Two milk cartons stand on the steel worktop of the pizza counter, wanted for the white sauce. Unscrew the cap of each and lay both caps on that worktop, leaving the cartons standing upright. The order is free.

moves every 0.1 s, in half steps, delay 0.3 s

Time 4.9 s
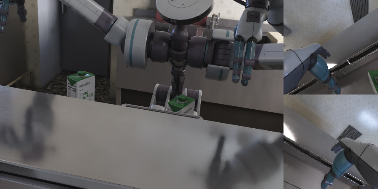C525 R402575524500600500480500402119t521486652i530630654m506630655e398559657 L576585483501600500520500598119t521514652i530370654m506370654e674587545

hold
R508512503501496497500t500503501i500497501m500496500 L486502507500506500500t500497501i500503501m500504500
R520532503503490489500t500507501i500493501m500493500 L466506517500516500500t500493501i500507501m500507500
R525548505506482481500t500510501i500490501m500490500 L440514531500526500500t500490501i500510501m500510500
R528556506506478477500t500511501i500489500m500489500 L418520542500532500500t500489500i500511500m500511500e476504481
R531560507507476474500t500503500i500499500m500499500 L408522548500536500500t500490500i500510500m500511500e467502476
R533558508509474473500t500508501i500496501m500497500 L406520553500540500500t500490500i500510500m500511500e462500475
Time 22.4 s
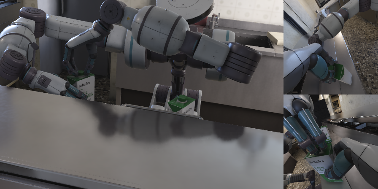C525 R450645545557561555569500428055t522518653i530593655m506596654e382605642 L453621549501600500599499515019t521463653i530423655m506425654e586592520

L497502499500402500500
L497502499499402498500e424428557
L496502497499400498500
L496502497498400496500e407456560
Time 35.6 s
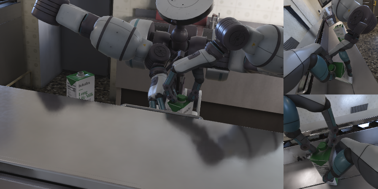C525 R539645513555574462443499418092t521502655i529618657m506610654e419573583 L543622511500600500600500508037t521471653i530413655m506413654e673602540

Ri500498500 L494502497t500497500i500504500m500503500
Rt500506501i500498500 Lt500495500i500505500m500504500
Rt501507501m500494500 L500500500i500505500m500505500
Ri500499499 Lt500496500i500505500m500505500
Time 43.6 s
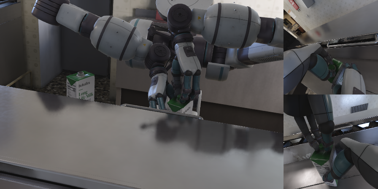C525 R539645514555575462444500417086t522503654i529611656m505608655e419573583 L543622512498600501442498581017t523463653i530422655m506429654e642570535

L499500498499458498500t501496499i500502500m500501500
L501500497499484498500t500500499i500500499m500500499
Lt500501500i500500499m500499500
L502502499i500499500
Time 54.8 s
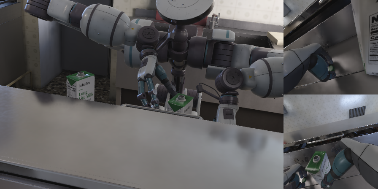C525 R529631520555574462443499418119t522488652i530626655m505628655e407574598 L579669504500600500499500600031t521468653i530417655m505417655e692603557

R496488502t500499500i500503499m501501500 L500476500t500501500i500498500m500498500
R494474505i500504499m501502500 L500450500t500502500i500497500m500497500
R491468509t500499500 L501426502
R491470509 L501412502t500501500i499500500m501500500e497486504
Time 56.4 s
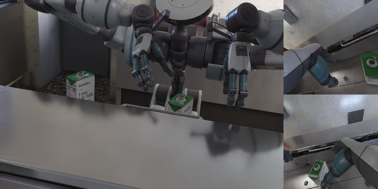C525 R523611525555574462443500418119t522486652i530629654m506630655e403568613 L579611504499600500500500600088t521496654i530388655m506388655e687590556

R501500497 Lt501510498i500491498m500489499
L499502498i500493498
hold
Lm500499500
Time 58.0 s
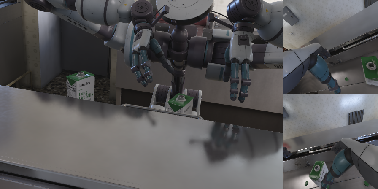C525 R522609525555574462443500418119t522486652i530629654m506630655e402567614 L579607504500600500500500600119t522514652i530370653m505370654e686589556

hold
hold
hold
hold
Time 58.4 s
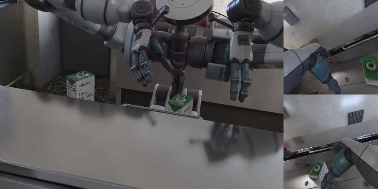C525 R522609525555574462443500418119t522486652i530629654m506630655e402567614 L579607504500600500500500600119t522514652i530370653m505370654e686589556

hold
hold
hold
hold
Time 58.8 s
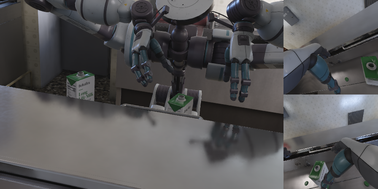C525 R522609525555574462443500418119t522486652i530629654m506630655e402567614 L579607504500600500500500600119t522514652i530370653m505370654e686589556

done
